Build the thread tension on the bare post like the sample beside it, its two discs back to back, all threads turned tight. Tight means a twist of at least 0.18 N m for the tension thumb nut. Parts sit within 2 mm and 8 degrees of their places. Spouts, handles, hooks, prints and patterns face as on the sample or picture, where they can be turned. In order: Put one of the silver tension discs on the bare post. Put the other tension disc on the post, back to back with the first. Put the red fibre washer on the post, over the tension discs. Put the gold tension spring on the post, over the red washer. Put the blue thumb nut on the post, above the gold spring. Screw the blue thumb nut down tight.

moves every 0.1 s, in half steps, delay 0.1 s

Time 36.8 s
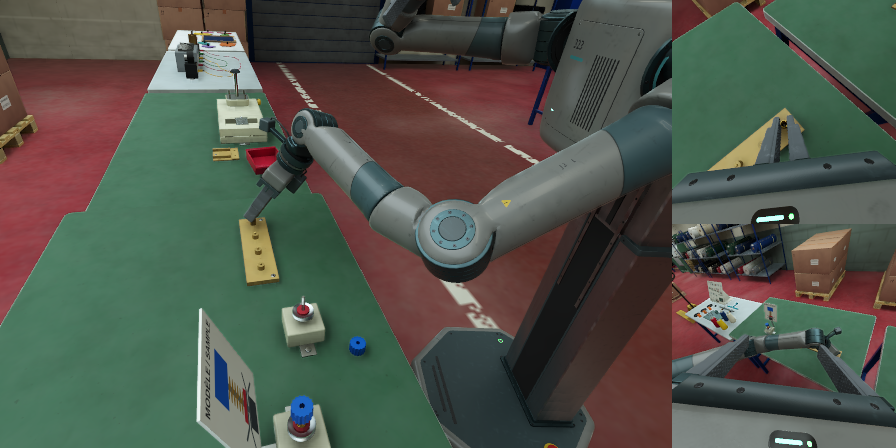C533 R537508443455553428432533566128e540526550 L458615433447584515527500596012e550575361

L502460499500498500497
L502432496500496500505
L510410482500490500500
L522394459500486500500
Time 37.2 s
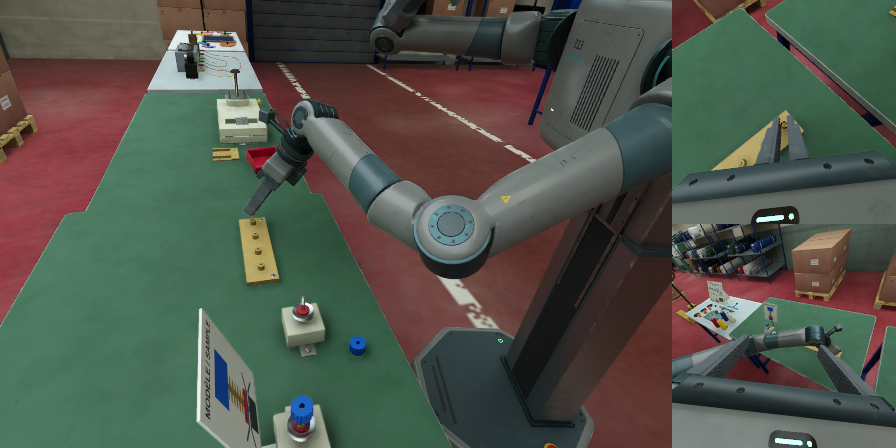C533 R536508443455553428432533566128e540526550 L458609433447584514526500597012e549573361

L537406426500480500500
L549430395500478500500
L560460375500476500500
L567482364500476500500
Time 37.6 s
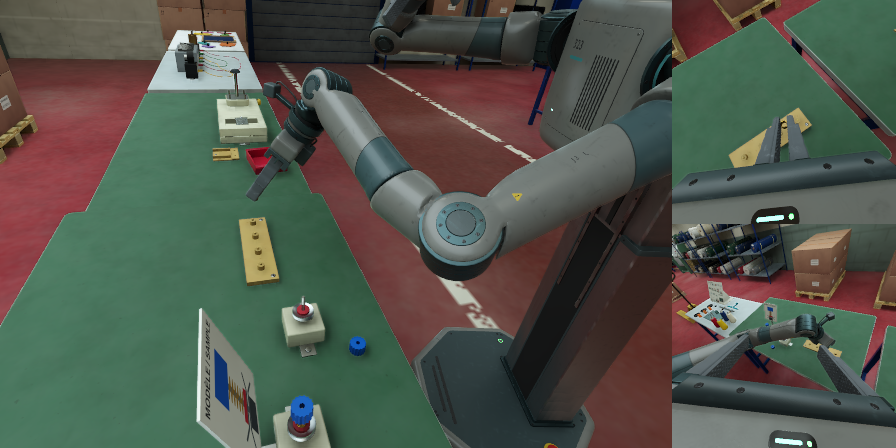C533 R537508443455553428432533566128e540526550 L463596422446583509516500599012e548568354

L569494360500476500500e556520400
L570498357499476498500e563520399
L570500357499476498500
L572500356499476498500
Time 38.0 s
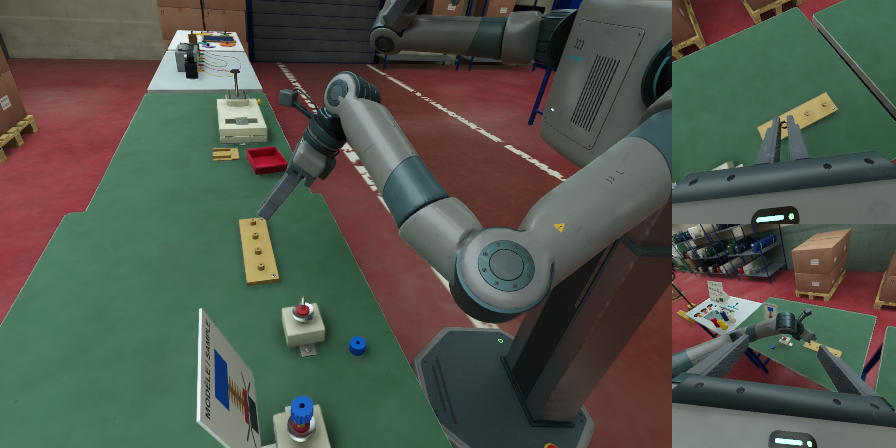C533 R537508443455553428432533566128e540526550 L473594401445583502504500600012e556571338

L570500357499476498500
L570500357499476498500
L568500365499478498500
L564498374500480500500
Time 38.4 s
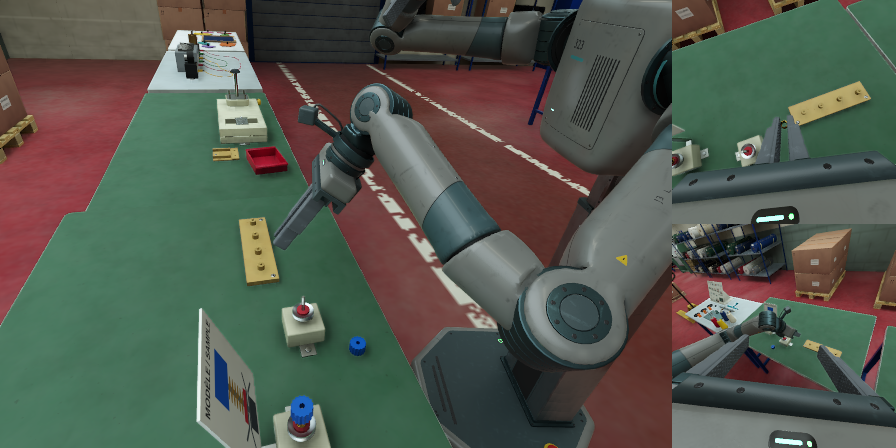C533 R537508443455553428432533566128e540526550 L484595379445584495491500600012e567572322

L557502390
L547510408500492500500
L535520434
L523528460
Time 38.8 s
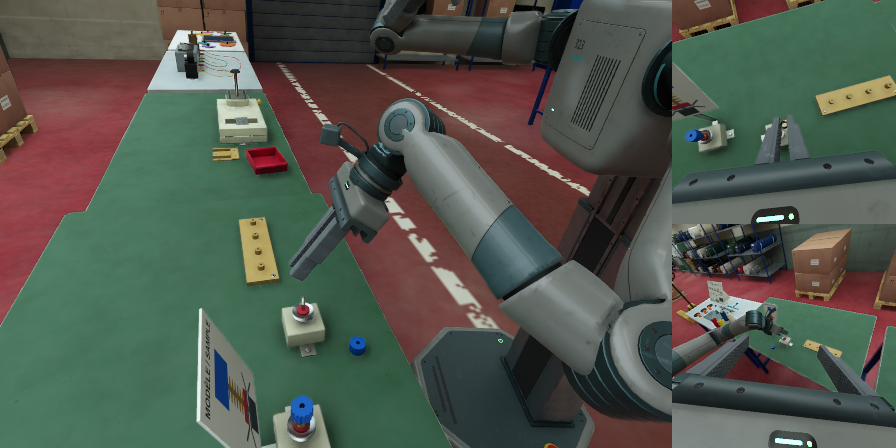C533 R537508443455553428432533566128e540526550 L492596362446584492484500599012e579570309

L512526481
hold
hold
hold
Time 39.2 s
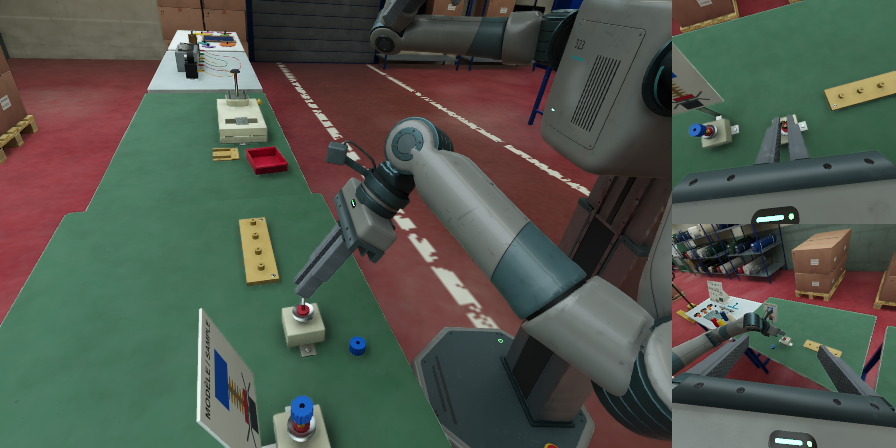C533 R536508443455553428432533566128e540526550 L494599358446584491484500599012e585571305

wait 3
L502498503
hold
L500498504
hold
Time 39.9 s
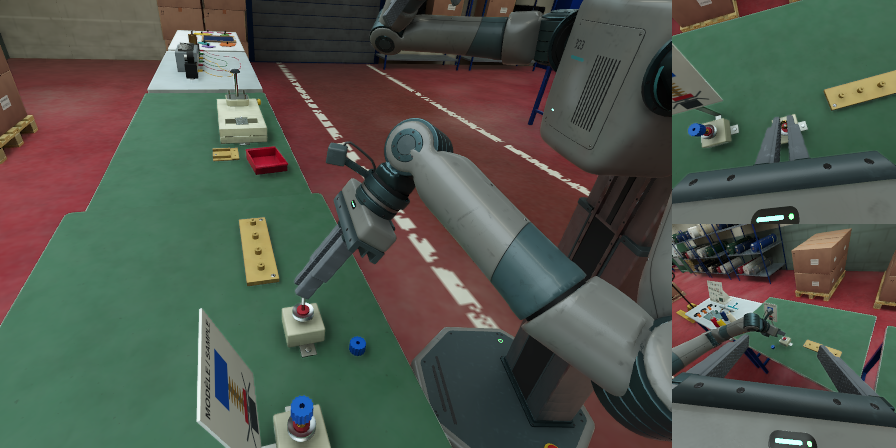C533 R537508443455553428432533566128e540526550 L494600358446584491484500599012e585571305

L501498502
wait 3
L503500501
L503502501
L503506501
L503510501
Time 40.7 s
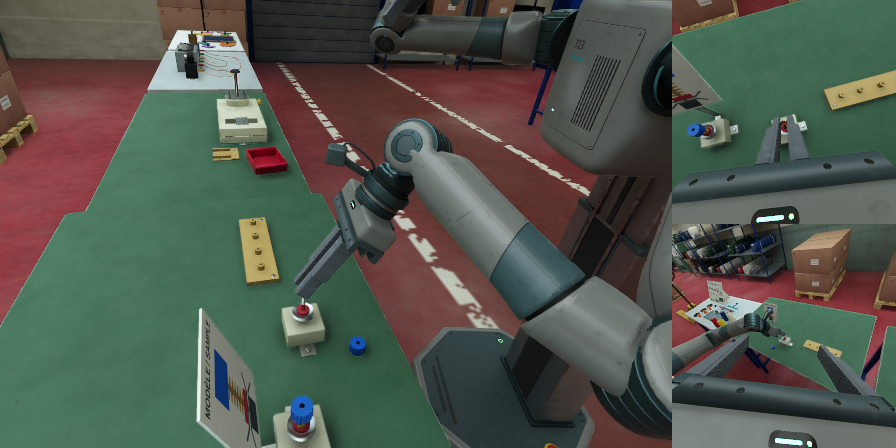C533 R537508443455553428432533566128e540526550 L494600358446584491484500599012e585571305

L503512501
L503512501
L503512501
L503512501
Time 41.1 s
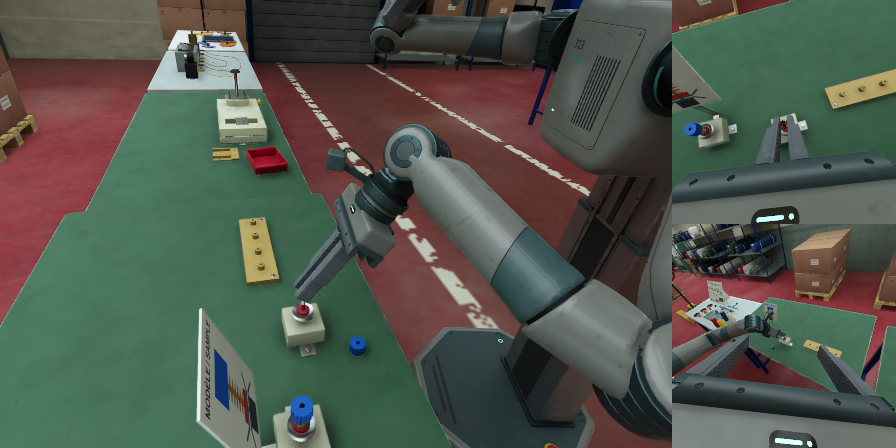C533 R537508443455553428432533566128e540526550 L494602358446584491484500599012e586572305

L503512501
L501512502
L501512502
L501512502
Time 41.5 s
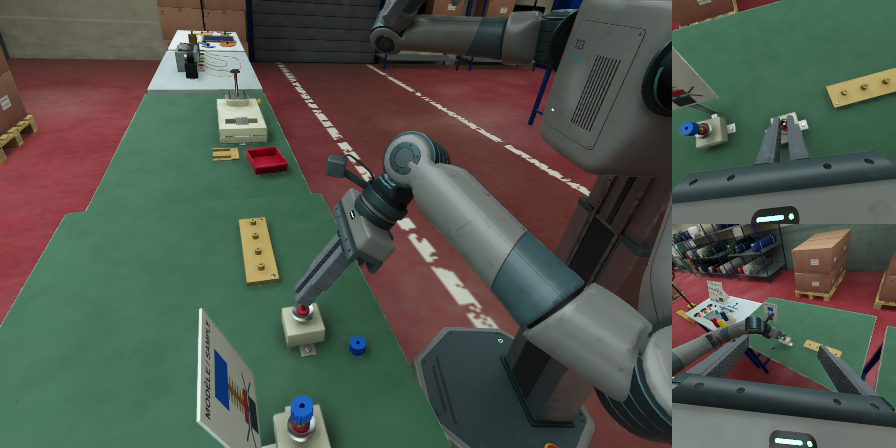C533 R537508443455553428432533566128e540526550 L494604358446584491484500599012e586573305

L503512501
L503512501
L503512501
hold
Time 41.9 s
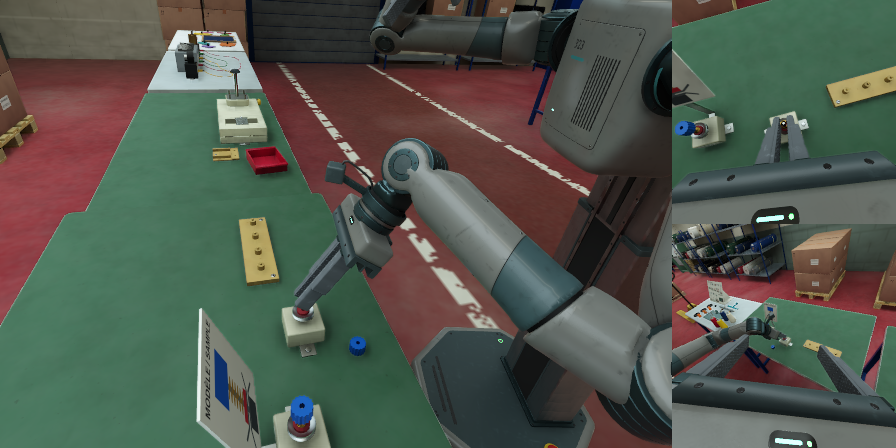C533 R537508443455553428432533566128e540526550 L494606358446584491484500599012e587574306

hold
L501502502
hold
hold
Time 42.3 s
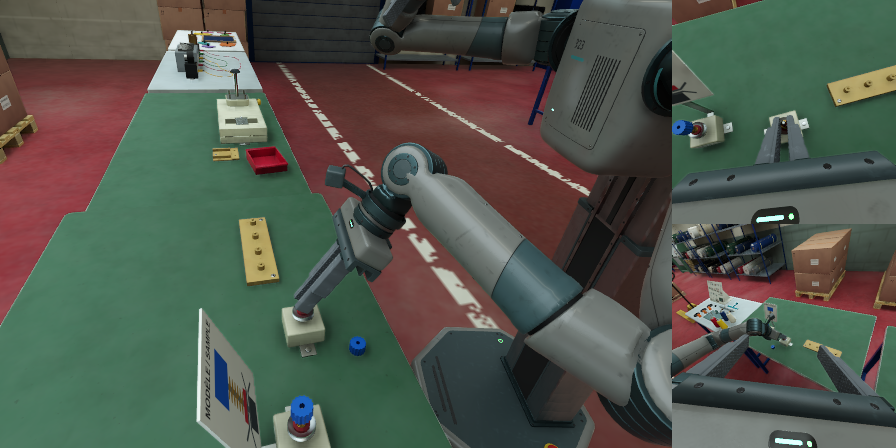C533 R537508443455553428432533566128e540526550 L494608358446584491484500599012e587574306

hold
hold
L503496501500500500532
hold
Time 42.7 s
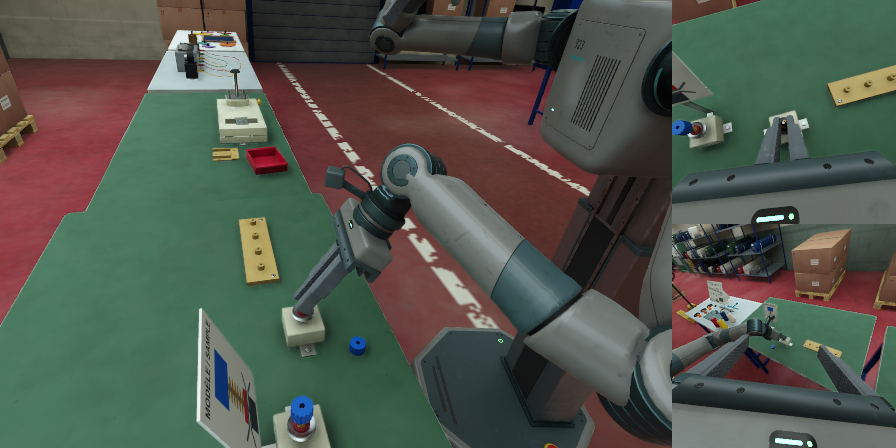C533 R537508443455553428432533566128e540526550 L494608358446584491484500599018e587574306

hold
L503498501
L503488501
L503470501
L512450497499498498500
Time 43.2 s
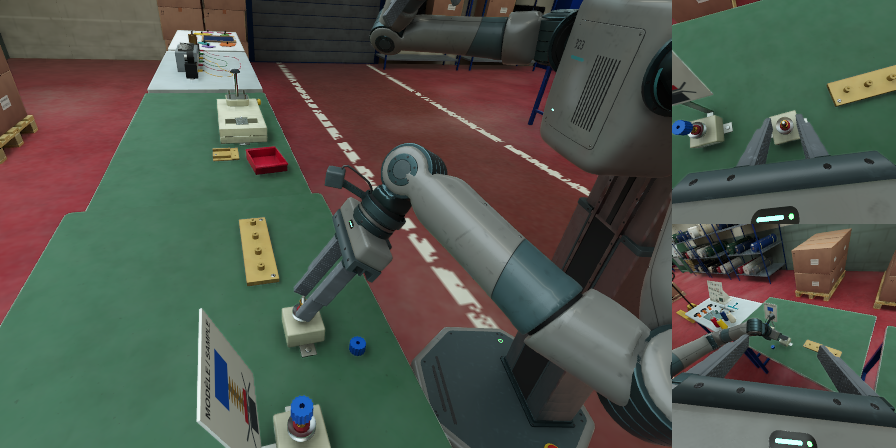C533 R537508443455553428432533566128e540526550 L494608358446584491484500599044e587574306

L533436489500494496500
L563442480501492495500
L593466469502490492500
L608500462502490492500
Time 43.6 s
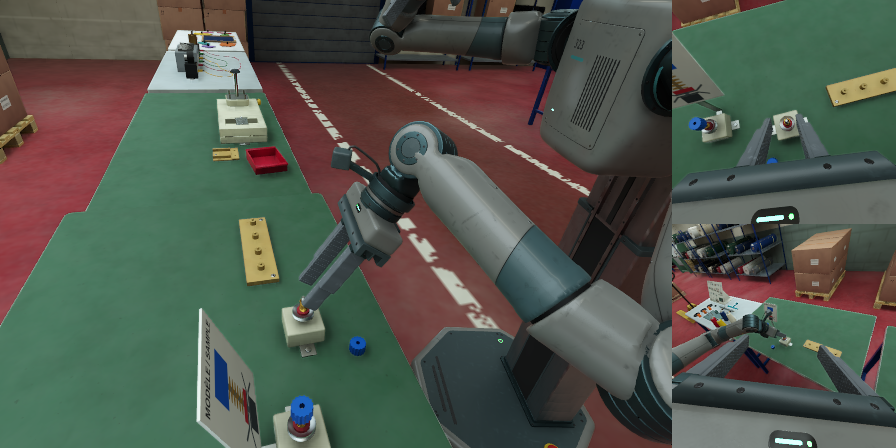C533 R536508443455553428432533566128e540526550 L497600357447584490482500598044e586571304

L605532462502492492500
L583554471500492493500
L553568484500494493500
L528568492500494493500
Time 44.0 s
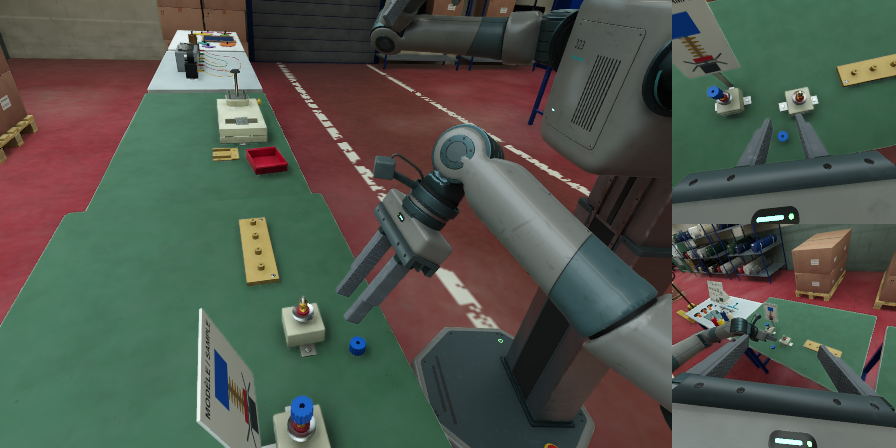C533 R537508442455553428432533566128e540526550 L514603351451587489477500597044e599570296

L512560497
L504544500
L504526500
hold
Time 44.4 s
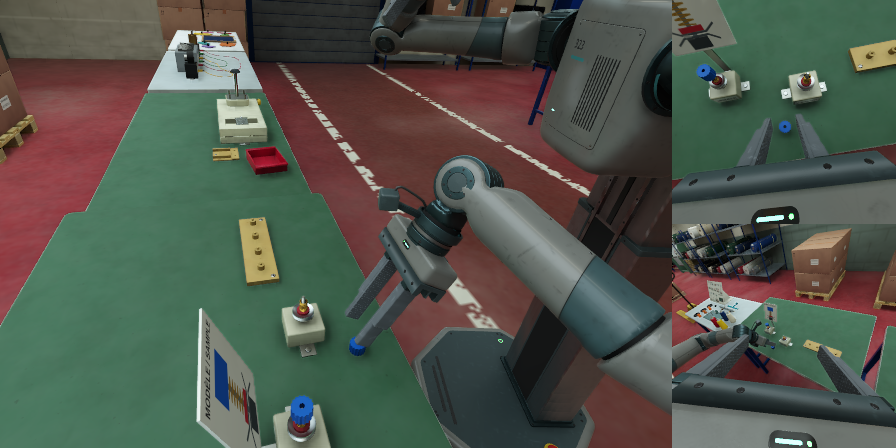C533 R536508443455553428432533566128e540526550 L516612350454588488475500597044e602572296

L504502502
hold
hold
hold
